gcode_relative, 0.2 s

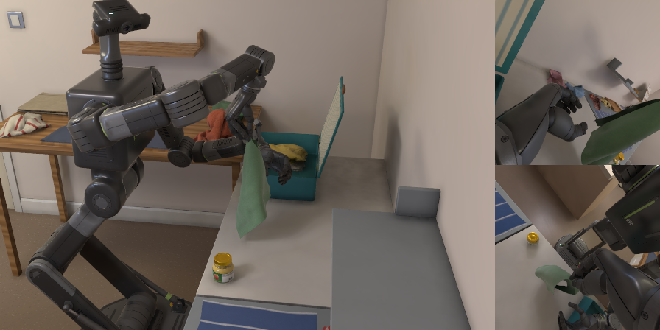R 424 -64 349, 33 9 -94, -91 -25 -34, 0, tips 13 43 124, 22 48 125, 4 53 126, -12 47 122, -28 49 110. L 489 62 168, -6 -98 -16, -100 6 0, 30, tips 15 -24 124, 21 -68 125, 4 -68 125, -13 -68 122, -28 -71 109. Base. Camera 648 -1471 951, -14 89 -44, 99 16 0

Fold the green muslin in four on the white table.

T2 G91 G1 X-5.7 Y-20.2 Z-1.0 A-0.9 B0.3 C2.2 S22.1
T2 M100 (thumb) 0.1 -3.7 -1.0
T2 M100 (index) 0.0 1.8 -0.5
